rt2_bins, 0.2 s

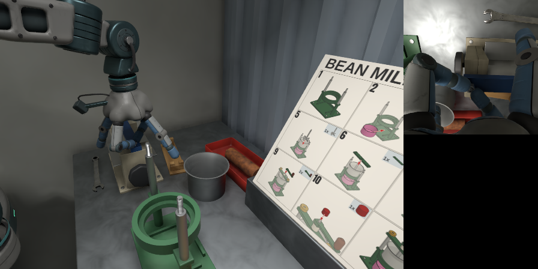R 483 -1 116, 0 0 -100, 74 68 0, 8, tips 0 -14 127, 103 0 153, 0 13 126, -107 0 151. Base. Camera 366 -527 431, 45 75 -48, 85 -52 -2

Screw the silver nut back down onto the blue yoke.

0 128 128 127 128 127 56 242 128 125 130 129 128 128 128 132 130 129 128 129 128 128 128
